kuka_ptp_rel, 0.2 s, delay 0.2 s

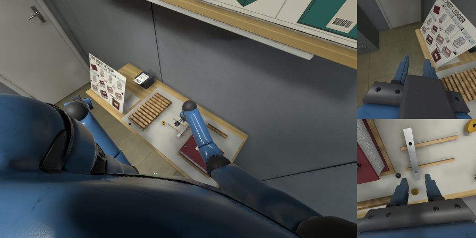R joints -35 26 67 -4 -86 57, 531 87 94, 15 3 -99, 37 93 8, 40. L joints 55 0 135 0 -80 -15, 350 601 349, 47 67 -58, 70 -68 -21, 36. Torso joints 797. Base. Head 17 60. Camera 95 20 887, 48 14 -86, 29 -96 0

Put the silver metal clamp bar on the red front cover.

R: PTP_REL {A1 -0.35, A2 0.42, A3 -3.47, A4 -0.09, A5 2.80, A6 0.33}
L: PTP_REL {A1 0.14, A2 0.02, A3 -0.08, A4 0.14, A5 0.04, A6 -0.08}
